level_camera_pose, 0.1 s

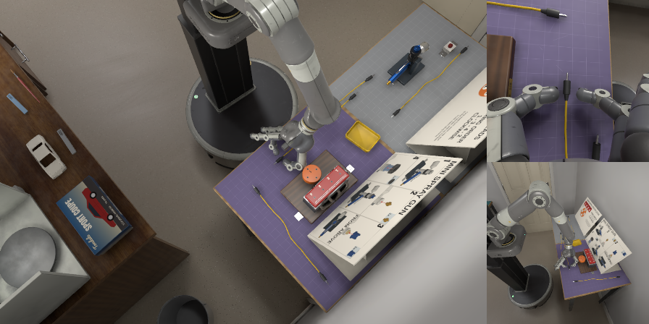R -1 1380 458, -49 82 -29, -64 -11 76, 25, tips 0 -25 157, 30 119 162, 0 23 160, -30 119 162. Base. Camera 1388, -9 95 31, 100 9 0
R500845365451582471436489576025t500500500i500500500m500500500r500500500 B500500500

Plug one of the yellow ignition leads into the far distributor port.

R500845365451582471436488576020t500503501i500506494m500496500r500506494
